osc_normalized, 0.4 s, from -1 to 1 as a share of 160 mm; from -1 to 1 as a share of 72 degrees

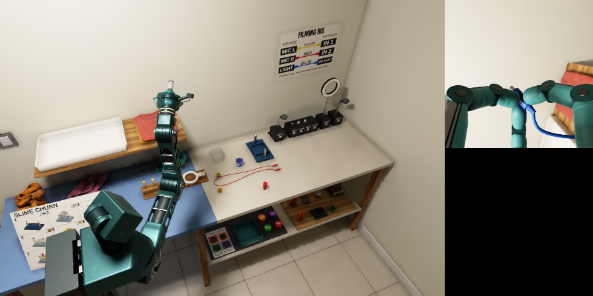R 370 530 1499, 26 95 -18, -30 -9 -95, 8, tips 0 -8 136, 13 7 136, -13 7 137. Base. Camera 180 -591 2196, 26 69 -68, 93 -37 -2

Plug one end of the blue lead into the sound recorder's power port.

[0.000, 0.000, 0.000, 0.000, 0.000, 0.000, 1.00, 0.000, 0.000, 0.000, 0.000, 0.000, 0.000, 0.000, 0.000, 0.000, 0.005, 0.000, 0.000]
